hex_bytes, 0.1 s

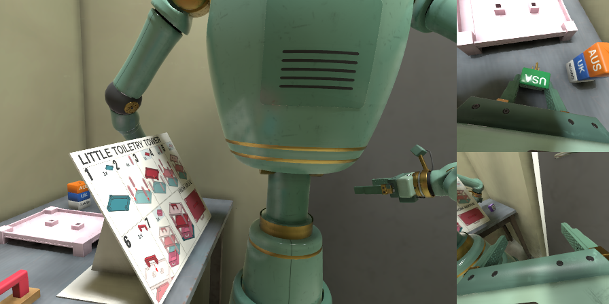R 411 206 761, -62 28 73, 76 -3 65, 110. L -372 322 857, -39 77 -51, -79 0 61, 48. Base. Camera 346, 1 16 99, 100 -4 0

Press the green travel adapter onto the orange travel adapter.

80080080080080080000083A7F97C88097E47E5A8A800800800
